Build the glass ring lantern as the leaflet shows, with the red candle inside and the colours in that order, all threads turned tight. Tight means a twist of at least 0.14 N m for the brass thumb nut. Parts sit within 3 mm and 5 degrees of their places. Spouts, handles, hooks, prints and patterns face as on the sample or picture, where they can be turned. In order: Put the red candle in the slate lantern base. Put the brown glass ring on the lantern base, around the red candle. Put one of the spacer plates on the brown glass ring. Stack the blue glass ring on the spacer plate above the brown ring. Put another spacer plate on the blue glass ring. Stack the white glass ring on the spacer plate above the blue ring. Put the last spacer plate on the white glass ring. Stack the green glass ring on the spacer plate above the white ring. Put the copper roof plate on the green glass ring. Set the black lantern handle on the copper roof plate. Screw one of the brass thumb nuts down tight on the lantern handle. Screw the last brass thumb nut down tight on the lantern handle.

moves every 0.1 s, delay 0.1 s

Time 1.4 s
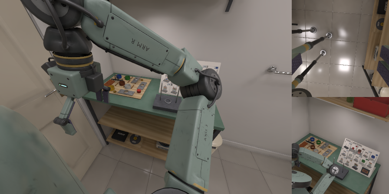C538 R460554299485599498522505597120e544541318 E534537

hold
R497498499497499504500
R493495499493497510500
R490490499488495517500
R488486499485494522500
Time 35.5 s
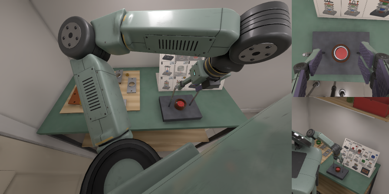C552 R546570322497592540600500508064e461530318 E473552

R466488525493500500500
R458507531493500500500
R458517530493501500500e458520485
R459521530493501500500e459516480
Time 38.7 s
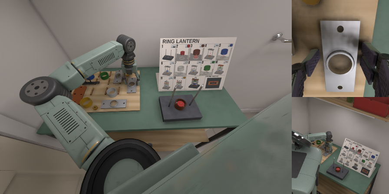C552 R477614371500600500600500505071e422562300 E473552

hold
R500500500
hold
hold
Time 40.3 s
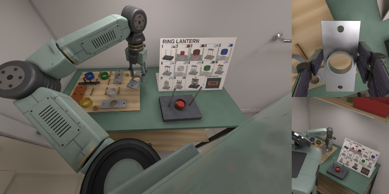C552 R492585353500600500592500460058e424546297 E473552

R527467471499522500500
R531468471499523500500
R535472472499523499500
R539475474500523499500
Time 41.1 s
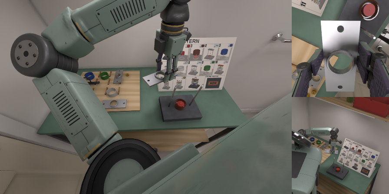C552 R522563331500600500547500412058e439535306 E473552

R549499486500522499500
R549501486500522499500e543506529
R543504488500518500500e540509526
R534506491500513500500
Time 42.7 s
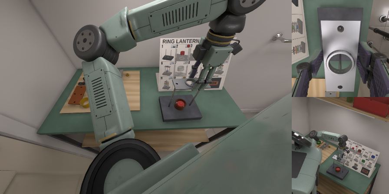C552 R551567323500600500508500400058e465536323 E473552

R500505500
R500505500
R500505500
R500505500
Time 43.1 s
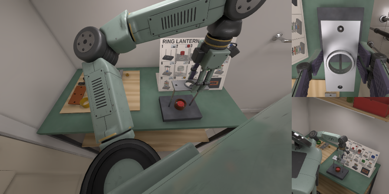C552 R550569323500600500508500400058e465537323 E473552

R500505500
R500505500
R500504500501500500500
hold
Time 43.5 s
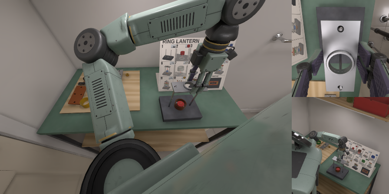C552 R550572323500600500508500400058e464538323 E473552

hold
hold
R500512500
R500525500
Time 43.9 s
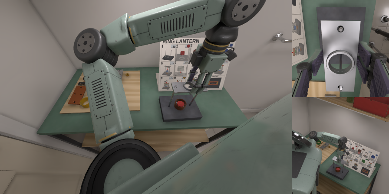C552 R551572323501600501508501400058e464538323 E473552

R500533500
R500535500
R500536500
R499536500
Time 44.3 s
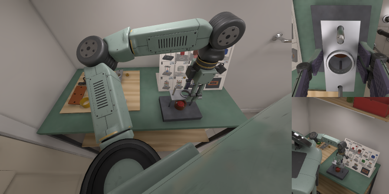C552 R551585323500600501508501400058e462543325 E473552

R499532500
R500525500
R500517500
R500509500
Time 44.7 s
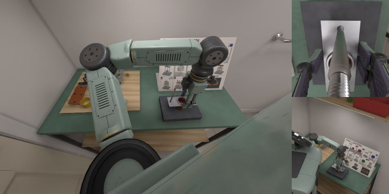C552 R550599323500600501508501400058e461549327 E473552

R500503500
hold
hold
R500501500500500500510
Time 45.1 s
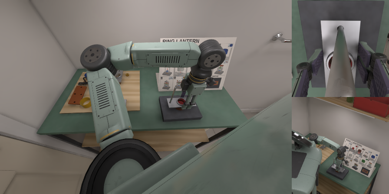C552 R550601323500600500508500400058e460550327 E473552

hold
hold
hold
R500494500
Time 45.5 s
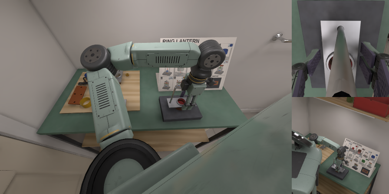C552 R550601323500600500508500400068e460550327 E473552

R498484500
R489475500500497500500e491493494
R475470500500493499500
R462473500500489497500
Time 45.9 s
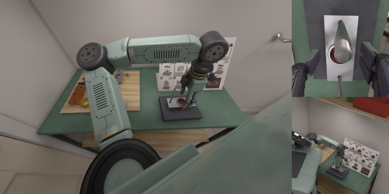C552 R549595323500600500509500400068e459548326 E473552

R453483500501485496500
R447491500501481496500
R445497500501480496500
R445500500501480496500
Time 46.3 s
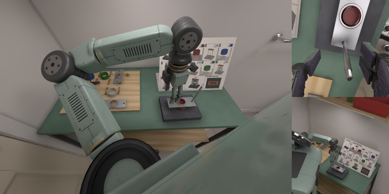C552 R527587323507600503534501406068e439548314 E473552

R445502500501480497500e451504444
R445502500502480497500e456503439
R445501500502480497500
R446501501502480497500
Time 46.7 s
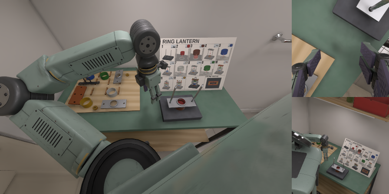C552 R504587323511599509560500420068e418552291 E473552

R445502502503480497500
R447502504503480497500e481511442
R447502508503480498500e487501441
R446502513504480498500e492503449
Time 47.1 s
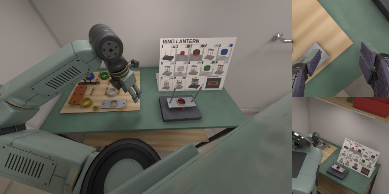C552 R481588324513598516581499441068e407560266 E473552

R447501518504480499500e494508463
R449502523504480499500
R453502526504480499500
R456501530505480499500
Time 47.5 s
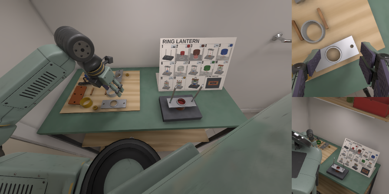C552 R459589332510596525594499466068e404562249 E473552

R457501535505480500500
R459501537505480500500
R461502538505480501500
R461501540505480501500
